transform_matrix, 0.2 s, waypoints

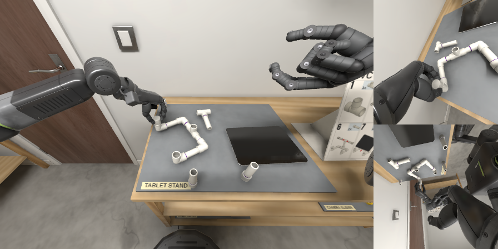R 421 -182 341, 60 80 2, -43 35 -83, 40, tips 15 20 124, 24 74 125, 7 75 125, -10 40 66, -21 40 59. L 526 116 84, -1 -1 -100, -68 73 -1, 18, tips 15 -29 124, 24 -62 125, 5 -63 125, -10 -43 56, -22 -42 51. Base. Head 0 35. Camera 168 0 410, 71 0 -71, 0 -100 0
right matrix: 0.674 -0.430 0.601 0.421 -0.492 0.346 0.799 -0.182 -0.552 -0.834 0.022 0.341; gripper: 0.040; thumb: 0.015 0.020 0.124; index: 0.024 0.074 0.125; middle: 0.007 0.075 0.125; ring: -0.010 0.040 0.066; little: -0.021 0.040 0.059
left matrix: -0.730 -0.683 -0.007 0.526 -0.683 0.730 -0.015 0.116 0.015 -0.006 -1.000 0.084; gripper: 0.018; thumb: 0.015 -0.029 0.124; index: 0.024 -0.062 0.125; middle: 0.005 -0.063 0.125; ring: -0.010 -0.043 0.056; little: -0.022 -0.042 0.051
base: 0.000 0.000 0.000
head: 0.000 0.610

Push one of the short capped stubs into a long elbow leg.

right matrix: 0.668 -0.437 0.602 0.421 -0.493 0.347 0.798 -0.182 -0.558 -0.830 0.016 0.340; thumb: 0.015 0.019 0.124; little: -0.022 0.040 0.060
left matrix: -0.729 -0.684 -0.006 0.526 -0.684 0.729 -0.017 0.116 0.017 -0.008 -1.000 0.076; gripper: 0.003; thumb: 0.016 -0.040 0.121; index: 0.023 -0.057 0.123; middle: 0.005 -0.057 0.123; ring: -0.010 -0.043 0.055; little: -0.021 -0.041 0.052
base: 0.000 0.000 -0.001
head: -0.002 0.611
